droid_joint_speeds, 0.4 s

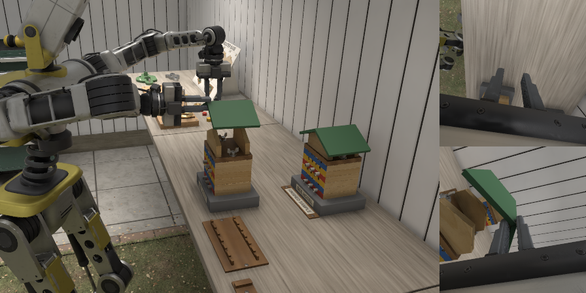R joints 107 4 -107 120 8 -84 22, 440 127 302, 89 46 -5, 5 2 100, 14. L joints 123 77 -109 102 -80 101 -38, 392 410 232, 0 0 -100, 89 46 0, 30. Torso joints 436. Base. Camera 717 -944 666, -20 89 -41, 97 22 1

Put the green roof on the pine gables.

[-0.03, 0.00, -0.02, -0.01, 0.00, 0.02, 0.00, 1.00, -0.01, -0.01, 0.00, -0.01, 0.00, 0.00, 0.00, 0.73, 0.000, 0.000, 0.000, 0.000]
